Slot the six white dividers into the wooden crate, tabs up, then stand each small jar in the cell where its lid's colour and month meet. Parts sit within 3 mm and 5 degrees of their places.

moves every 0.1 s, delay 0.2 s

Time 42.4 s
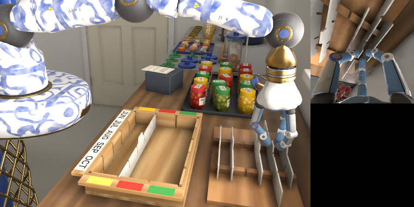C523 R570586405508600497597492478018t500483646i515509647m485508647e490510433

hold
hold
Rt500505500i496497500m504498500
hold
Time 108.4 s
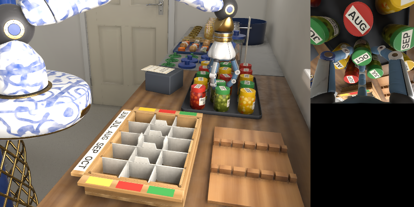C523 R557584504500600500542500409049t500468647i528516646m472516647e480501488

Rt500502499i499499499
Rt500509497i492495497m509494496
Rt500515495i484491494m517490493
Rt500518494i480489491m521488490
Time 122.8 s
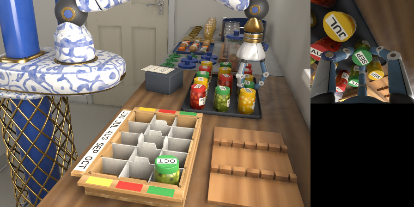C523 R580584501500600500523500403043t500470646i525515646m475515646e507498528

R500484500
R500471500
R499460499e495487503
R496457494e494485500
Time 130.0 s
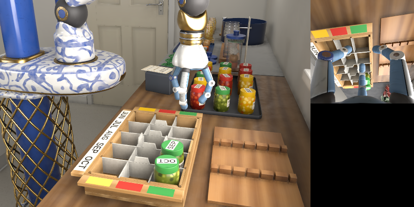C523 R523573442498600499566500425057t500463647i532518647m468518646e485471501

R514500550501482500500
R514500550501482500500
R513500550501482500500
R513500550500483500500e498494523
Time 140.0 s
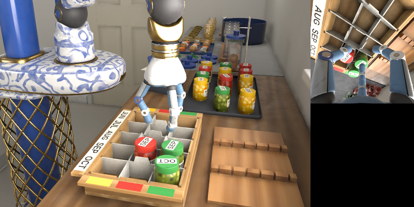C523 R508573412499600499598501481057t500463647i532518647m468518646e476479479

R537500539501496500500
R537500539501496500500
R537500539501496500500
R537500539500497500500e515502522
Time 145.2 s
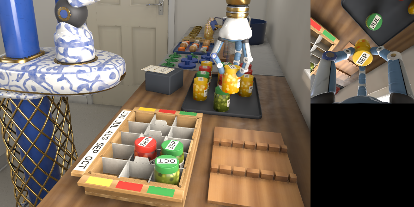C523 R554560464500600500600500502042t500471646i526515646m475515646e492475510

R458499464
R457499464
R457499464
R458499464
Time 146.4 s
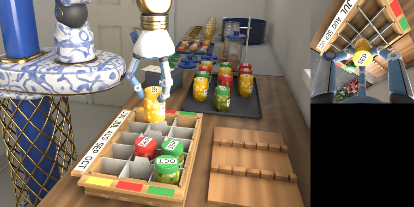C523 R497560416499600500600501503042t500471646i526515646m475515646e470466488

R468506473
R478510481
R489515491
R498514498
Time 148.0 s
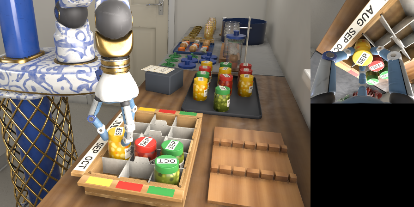C523 R480580402499600499600501503042t500471646i526515646m475515646e465477472

R500503500
hold
hold
Rm521491490
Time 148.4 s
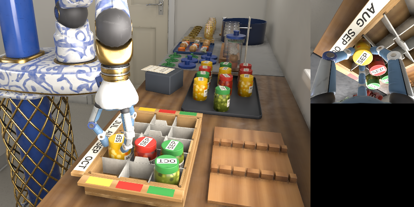C523 R480583402499600499600501503042t500472646i527514646m475514646e466478471

R501501501t500512496i484491494m516493494
Rt500504499i494497499m506498499
Rt500499500i500501500m499500500
Rt500499500i501501500m499500500
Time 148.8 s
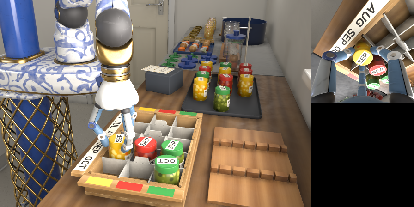C523 R480583402499600499600501503042t500472646i527514646m475514646e466478471

Rt500498500i501501500m499501500
Rt500498500i502501500m499501500
Rt500494500i504503500m495503500
Rm495504500
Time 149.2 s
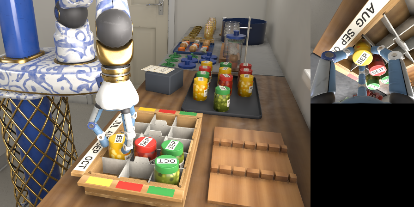C523 R480583402499600499600501503047t500469647i529516647m473515647e466478471

Rm496503500
hold
R500498500
R500489500
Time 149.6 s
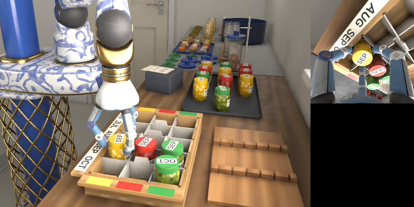C523 R480583402499600499600501503058t500464647i532518647m468518647e466478471

R501479502
R507478511e503486515
R515483522
R524489533500499500500
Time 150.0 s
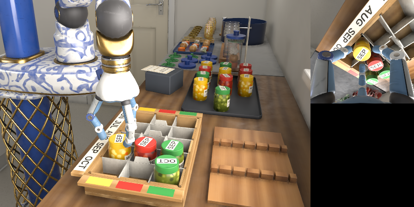C523 R480578403499600499600501502058t500463647i532518647m468518647e465476473

R530494541
R532497545501499500500
R533499546501499500500
R533500546
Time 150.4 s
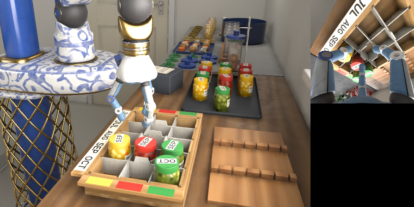C523 R492573418499600499600501504058t500463647i532518647m468518647e469469483

R533500546501499500500
R533500546501498500500
R532499546e511495527
R532499546
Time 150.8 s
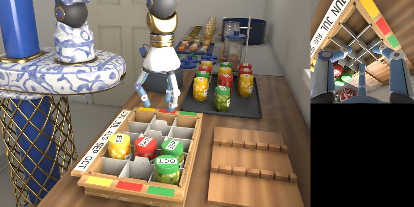C523 R506573438499600499600501505058t500463647i532518647m468518647e473464495

R533500545500499500500
R533500545500498500500
R532500546
R532500545501499500500
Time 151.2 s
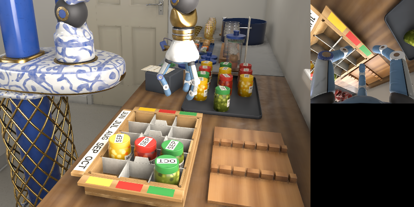C523 R521573458499600499600501507058t500463647i532518647m468518647e477462507

R533500545
R533500545501499499500
R532500546501498499500
R532500546
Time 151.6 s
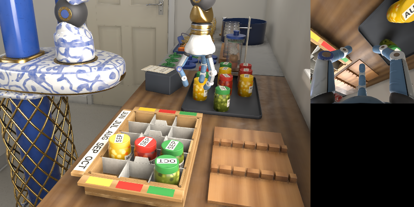C523 R536573478499600499600501508058t500463647i532518647m468518647e482463516

R533499545500499500500
R533500545500499500500
R532500545e514514522
R531500544501499499500e514516521
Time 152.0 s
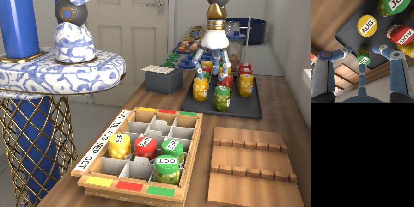C523 R550573498499600499599501510058t500463647i532518647m468518647e487466525

R530501542501498499500
R523502532
R515503520
R506502510
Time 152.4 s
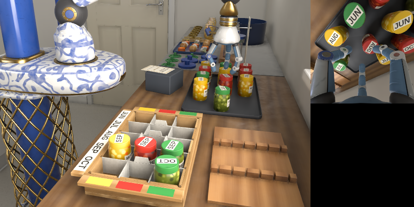C523 R564574517499600499599501512058t500463647i532518647m468518647e493473534

R502501503
hold
hold
hold
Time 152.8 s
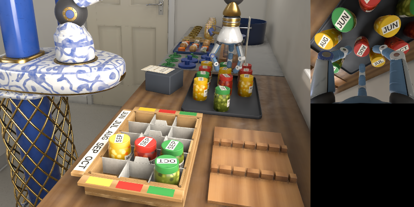C523 R567575521500600500599500512058t500463647i532518647m468518647e495476536

hold
R499499499
hold
R500500499
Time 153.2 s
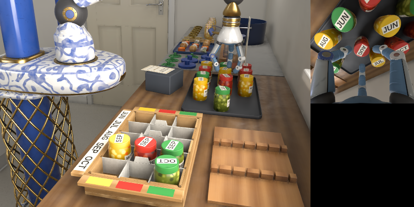C523 R567575521500600500599500512058t500463647i532518647m468518647e495476536

hold
hold
hold
R500509500
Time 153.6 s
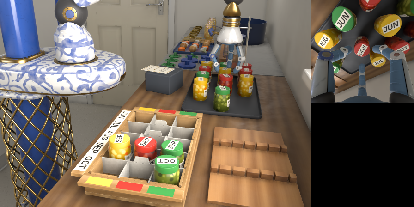C523 R567575520500600500599500512058t500463647i532518647m468518647e495476536

R500519500
R500522500
R500519500
R499511500
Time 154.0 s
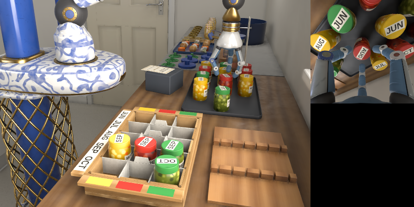C523 R567580520500600500599500512058t500463647i532518647m468518647e496478536

R500504500
R500500500
hold
Rt500503500i497499500m503499500
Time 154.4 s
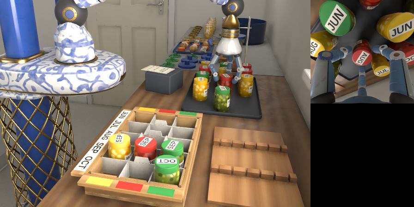C523 R567584520500600500599500512058t500463647i532518647m468518647e498480536

Rt500505500i495498500m505498500
Rt500505500i495497500
Rt500505500i496497500m504497500
Rt500505500i496497500m504497500
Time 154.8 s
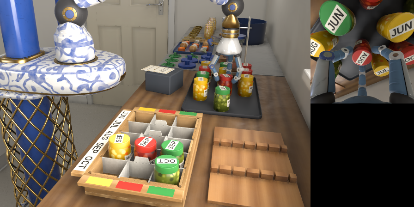C523 R567584520500600500599500512051t500467647i529517647m471517647e498480536

Rt500500499i495497500m504497500
Rt500502499i498499499m501499499
Rt500508498i491495497m508495497
Rt500515495i484491493m516491493
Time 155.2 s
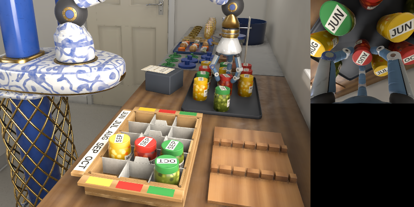C523 R567584520500600500599500512046t500468647i526515647m474515647e498480536

Rt500519493i479488490m521488490
R500498500t500517493
R500489500t500517494
R500478500
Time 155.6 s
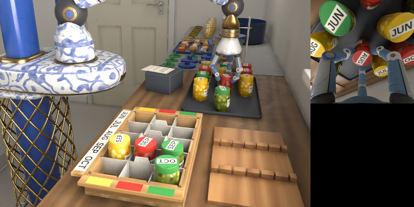C523 R567584520500600500599500512042t500471646i525515646m475515646e498480536

R499466499
R498457497
R494460491
R489469482
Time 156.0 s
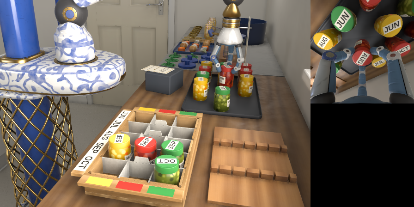C523 R567573520500600500599500512042t500471646i525515646m475515646e495476535

R483479471
R477486463
R473493458
R472498456e489489486
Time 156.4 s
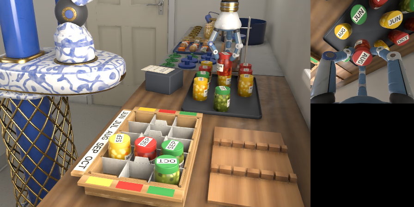C523 R561561510500600500599500512042t500471646i525515646m475515646e488468532

R472499455
R473499456
R472499456
R472499455
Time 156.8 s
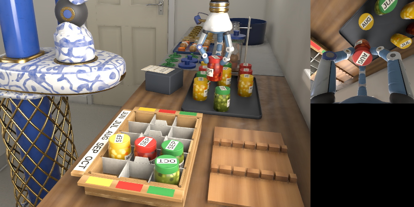C523 R548560491500600500599500512042t500471646i525515646m475515646e482463525

R472500456
R473499456
R473499456
R472499455
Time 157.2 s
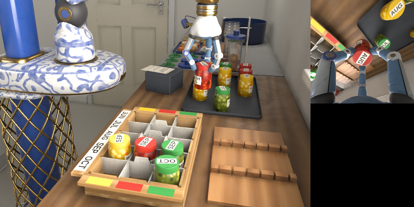C523 R536560472500600500599500512042t500471646i525515646m475515646e478460517

R472499455499500501500t500516494i480487491
R473499456
R473500456
R472499455
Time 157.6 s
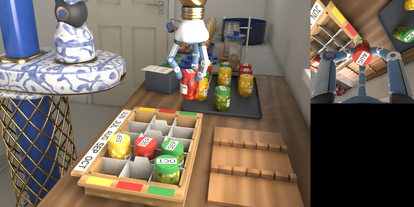C523 R523560452499600500599501513042t500471646i525515646m475515646e475460508

R472499456e497507479
R473499456e498509479
R473500456
R473502457
